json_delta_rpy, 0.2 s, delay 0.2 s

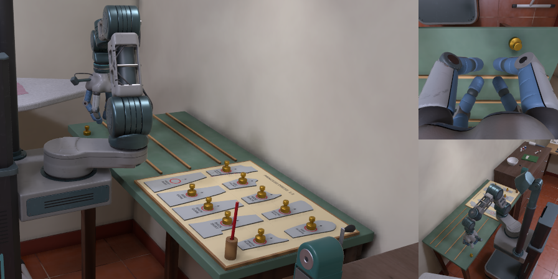R 285 307 71, 0 -1 -100, 72 70 0, 30, tips 0 -24 157, 25 0 158, 0 24 158, -24 0 158. Base. Camera -473 -1566 770, 50 79 -35, 86 -51 7

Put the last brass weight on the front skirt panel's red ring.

{"arm": {"position": {"x": -9.5, "y": 16.4, "z": -4.9}}}
